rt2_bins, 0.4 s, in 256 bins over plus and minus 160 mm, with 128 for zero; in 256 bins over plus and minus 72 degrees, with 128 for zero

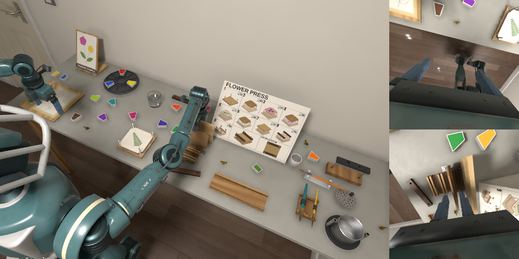R 653 -269 158, 1 0 -100, 100 -1 1, 26. L 372 284 289, 0 0 -100, 0 -100 0, 110. Base. Camera -21 -531 1046, 58 23 -78, 42 -91 4

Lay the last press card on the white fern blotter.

0 128 128 115 129 129 128 195 128 128 128 128 128 128 0 128 128 128
